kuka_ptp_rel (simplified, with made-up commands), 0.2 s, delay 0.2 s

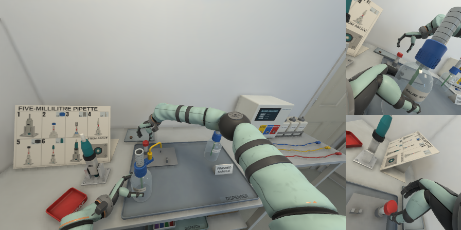R joints 100 50 -91 66 125 -50 0, 677 -136 132, 0 0 -100, 72 69 0, 49, tips 12 9 105, 18 70 105, 3 70 106. L joints 41 34 -51 108 33 -23 105, 474 -69 69, -10 -96 -26, -99 11 0, 75, tips 13 3 105, 17 -86 105, 3 -83 106. Torso joints 194. Base. Head -25 18. Camera 181 -39 541, 79 -40 -47, -41 -91 8

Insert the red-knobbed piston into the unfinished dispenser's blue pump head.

R: PTP_REL {A1 -1.46, A2 -0.76, A3 0.13, A4 -0.60, A5 -0.98, A6 1.29, A7 -0.70}
R: GRIP(46.4)
R: SET_index({index_x 0.1, index_y -1.0, index_z -0.5})
R: SET_middle({middle_x -0.2, middle_y -1.2, middle_z 0.0})
L: GRIP(59.9)
